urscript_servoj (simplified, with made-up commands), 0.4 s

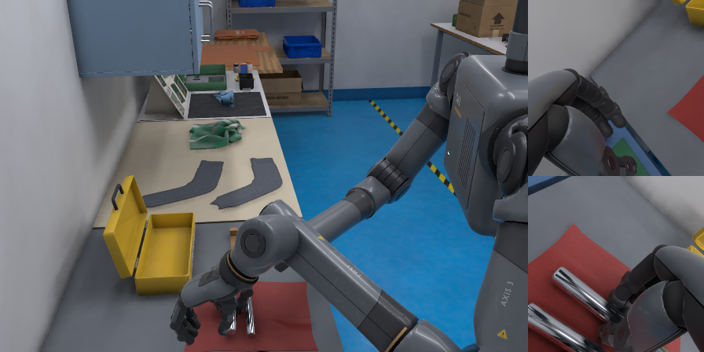R joints 26 12 -54 88 1 -67 50, 549 48 779, -1 0 -100, 97 24 -1, 7, tips 17 32 123, 24 55 125, 6 55 124, -13 56 121. L joints 8 32 -20 118 14 -80 34, 549 224 885, -1 -1 -100, -100 -2 1, 32, tips 17 -23 124, 26 -71 125, 6 -71 124, -15 -71 121. Torso joints 666. Base. Camera 351 889 1495, 13 -89 -43, -99 -14 -1
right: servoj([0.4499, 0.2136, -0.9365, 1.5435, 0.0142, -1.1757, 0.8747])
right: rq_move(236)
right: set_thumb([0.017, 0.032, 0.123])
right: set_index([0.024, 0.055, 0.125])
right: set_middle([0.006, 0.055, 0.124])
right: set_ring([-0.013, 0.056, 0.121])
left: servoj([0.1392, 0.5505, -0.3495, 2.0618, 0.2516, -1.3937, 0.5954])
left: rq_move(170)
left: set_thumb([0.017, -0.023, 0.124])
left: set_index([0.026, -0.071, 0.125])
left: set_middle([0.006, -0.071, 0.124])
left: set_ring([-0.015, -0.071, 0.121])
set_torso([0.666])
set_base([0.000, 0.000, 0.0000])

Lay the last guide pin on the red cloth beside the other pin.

right: servoj([0.4503, 0.2072, -0.9393, 1.5213, 0.0061, -1.1636, 0.8824])
right: rq_move(233)
right: set_thumb([0.017, 0.030, 0.123])
right: set_index([0.024, 0.057, 0.125])
right: set_middle([0.006, 0.056, 0.124])
right: set_ring([-0.013, 0.057, 0.121])
left: servoj([0.1404, 0.5503, -0.3495, 2.0589, 0.2525, -1.3926, 0.5949])
left: rq_move(171)
left: set_index([0.025, -0.071, 0.125])
set_base([0.000, 0.000, 0.0001])
